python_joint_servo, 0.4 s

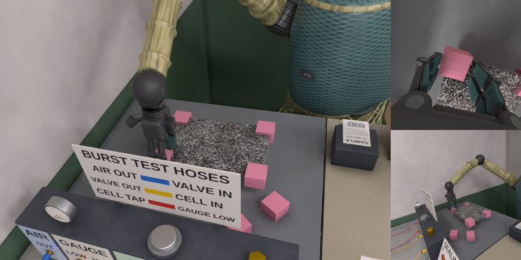R joints 134 11 33 86 -36 -62 94, 826 -67 116, 0 0 -100, -85 -53 0, 64. Torso joints 490. Base. Camera 1156 547 806, -44 -60 -67, -75 66 -9
arm.servo_j([2.338, 0.200, 0.574, 1.500, -0.620, -1.073, 1.639])
arm.gripper.move(0.064)
torso.move(0.490)
base.move(0.000, 0.000, 0.000)

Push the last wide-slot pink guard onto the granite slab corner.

arm.servo_j([2.444, 0.240, 0.604, 1.543, -0.600, -1.157, 1.646])
arm.gripper.move(0.077)
